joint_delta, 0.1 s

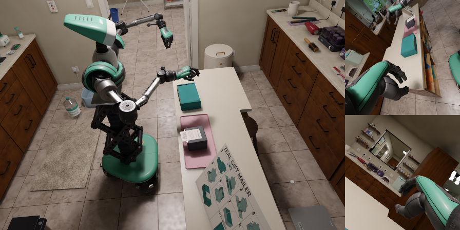R joints 75 60 -77 123 1 -52 82, 577 -125 1134, 71 12 -70, 68 13 72, 31, tips 15 24 124, 24 70 125, 6 69 125, -10 40 66, -21 39 60. L joints 53 87 -36 104 117 -77 -45, 419 354 1116, 1 -1 -100, -47 88 -1, 15, tips 15 -32 125, 23 -62 126, 6 -62 125, -10 -40 66, -21 -39 60. Torso joints 315. Base. Camera 430 -1380 2007, -1 73 -68, 99 -6 -8

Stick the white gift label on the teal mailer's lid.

R502492499498501494497499t500499500i500500501m500500500r500500500l500500500 L497503499494505501491499t500500500r500500500l500500500 B498463497
